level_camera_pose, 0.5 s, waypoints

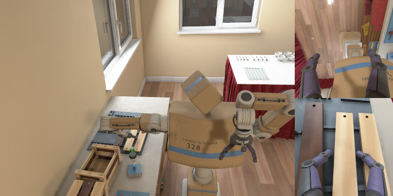R -207 1243 1516, 18 79 59, 97 -4 -24, 65, tips 0 -41 146, 0 41 147. L 364 832 833, 0 100 0, -99 0 17, 126, tips 0 75 146, 0 -74 147. Base. Camera 1271, -3 50 86, 100 6 0
R448811629518579559597496476065t500500500i500500500 L591708458500600500401500517126t500500500i500500500 B500500500

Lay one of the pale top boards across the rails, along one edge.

R449811629518578559597496476037t500510500i500491500
